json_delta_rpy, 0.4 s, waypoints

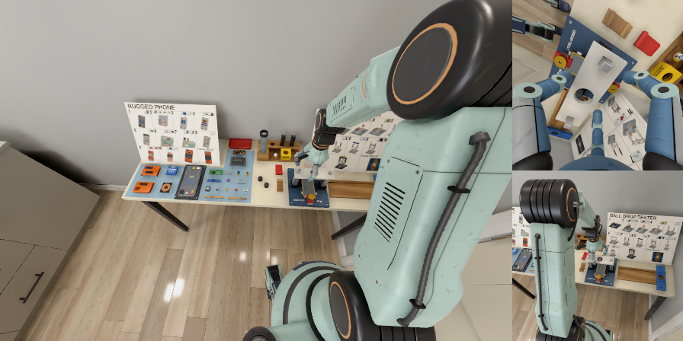R 416 -66 144, -1 0 -100, 99 -17 -1, 84, tips 0 -50 147, 43 25 146, -43 25 146. Base. Camera 42 202 744, 54 -6 -84, -11 -99 0

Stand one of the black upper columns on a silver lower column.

{"arm": {"position": {"x": -0.3, "y": 0.1, "z": 27.2}, "thumb": {"thumb_x": 0.0, "thumb_y": 0.2, "thumb_z": 0.0}, "index": {"index_x": 0.6, "index_y": 0.2, "index_z": -0.1}, "middle": {"middle_x": -0.3, "middle_y": 0.1, "middle_z": 0.0}}, "base": {"forward": 0.0, "left": 0.1, "turn_left": 0.0}}
